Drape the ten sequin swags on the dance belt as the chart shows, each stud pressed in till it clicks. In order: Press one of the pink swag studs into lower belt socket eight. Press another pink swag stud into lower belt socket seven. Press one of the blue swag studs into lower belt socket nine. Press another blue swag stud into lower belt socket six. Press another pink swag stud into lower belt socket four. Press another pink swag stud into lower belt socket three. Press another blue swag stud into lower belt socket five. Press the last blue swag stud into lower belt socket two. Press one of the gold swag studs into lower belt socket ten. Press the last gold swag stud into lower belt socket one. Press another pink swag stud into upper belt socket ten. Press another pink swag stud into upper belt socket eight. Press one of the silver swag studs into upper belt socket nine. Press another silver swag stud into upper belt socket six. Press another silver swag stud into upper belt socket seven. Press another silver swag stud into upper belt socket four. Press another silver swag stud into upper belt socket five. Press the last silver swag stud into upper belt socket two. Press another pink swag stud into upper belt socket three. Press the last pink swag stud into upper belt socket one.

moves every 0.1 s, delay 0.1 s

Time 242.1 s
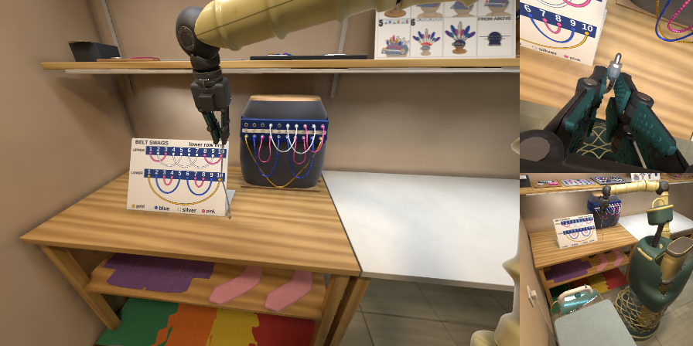C528 R479537375503595529599500489012e582471301 E491528

R560504495507500499500e554504475
R562506502508500499500e553508477
R559509514508500499500e549515487
R547511532506501499500e541526511
R534511548504501499500e524527525
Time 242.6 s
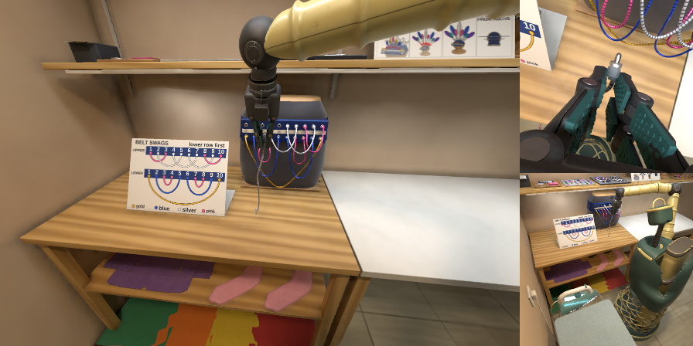C528 R510540375504591542599501489012e610476290 E491528

R521511559e503519528
R511506560e491512528
R505504553e487509526
R503505544e488508522
R502504533e491507516
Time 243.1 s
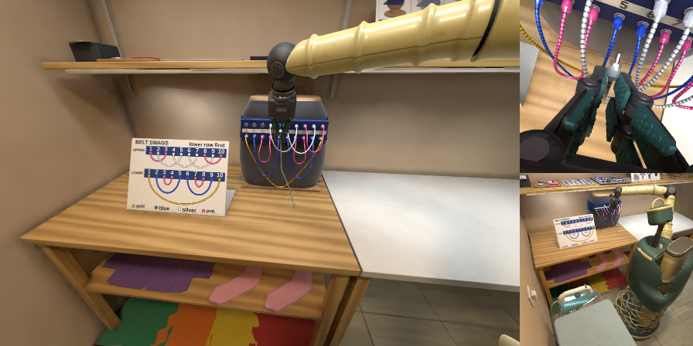C528 R523544404505590544599500488012e613486304 E491528

R501503523
R500501512
hold
hold
hold
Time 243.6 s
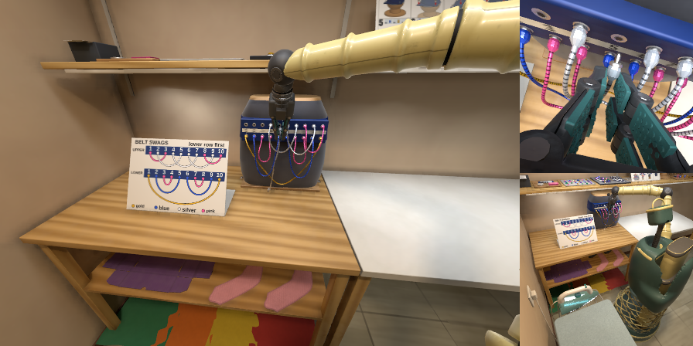C528 R524546415505589545599500488012e610488309 E491528

hold
hold
hold
R500500500
hold
